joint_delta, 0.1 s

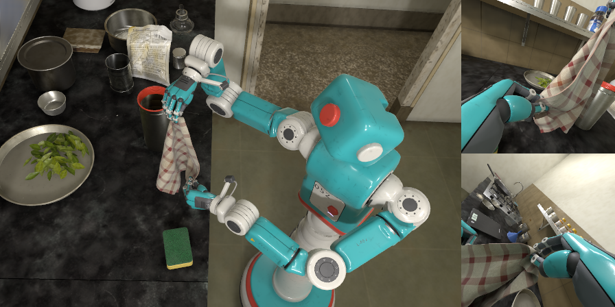R joints 31 74 45 106 93 -95 0, 282 -331 319, 46 13 -88, 85 22 48, 0, tips 11 34 79, 15 40 83, 3 37 82, -8 33 81, -18 35 72. L joints 76 -7 -76 80 64 -24 79, 307 -256 174, -45 -83 -32, -87 49 -6, 0, tips 9 -29 83, 15 -32 82, 3 -31 84, -8 -28 81, -18 -30 73. Torso joints 292. Camera 657 142 1004, -46 -38 -80, -70 71 7

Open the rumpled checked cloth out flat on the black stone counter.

R484454542521426486503500t502514491i498486494m500496498l500500500 L566496476488465509523500t505472485i496516492m500509495r500499500l500500500
